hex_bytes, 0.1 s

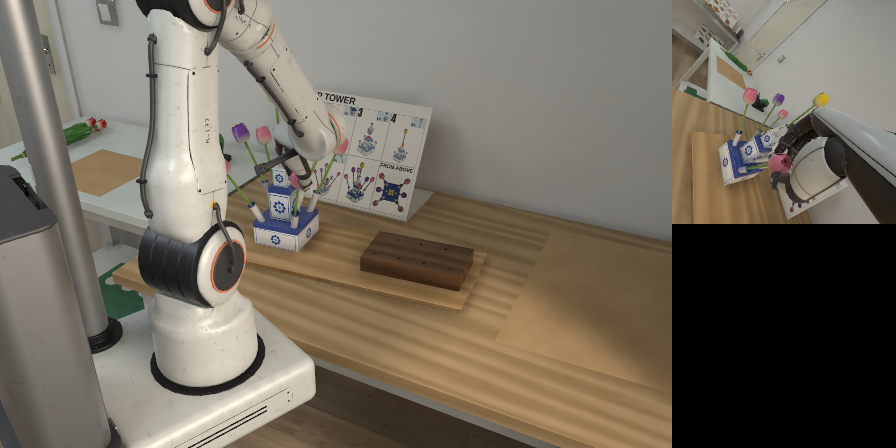R -91 607 1310, 8 90 44, -38 -38 84, 26, tips 22 43 176, 34 93 179, 8 87 176, -15 61 80, -31 59 72. Base. Camera 850, -1 49 87, 100 2 0

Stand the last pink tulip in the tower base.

8007FC811800800800EB7800800800800800800800800800800800800800800800800800800
